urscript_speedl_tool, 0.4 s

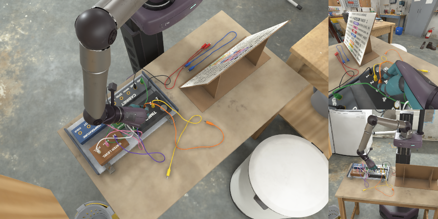R -134 1065 449, 19 82 55, 94 1 -34, 1, tips 15 35 126, 16 56 127, 6 45 63, -10 42 57, -22 42 52. Base. Camera 1149, -5 92 38, 100 5 0

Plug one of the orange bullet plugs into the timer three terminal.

speedl(in_tool([0.002, 0.001, 0.001, 0.00, 0.00, 0.00]), a=5)
rq_move(255)
set_thumb([-0.004, 0.002, -0.002])
set_index([0.000, 0.000, 0.000])
set_middle([0.000, -0.002, 0.002])
set_ring([0.000, 0.000, 0.000])
set_little([0.000, 0.000, 0.000])
set_base([0.000, 0.000, 0.000])
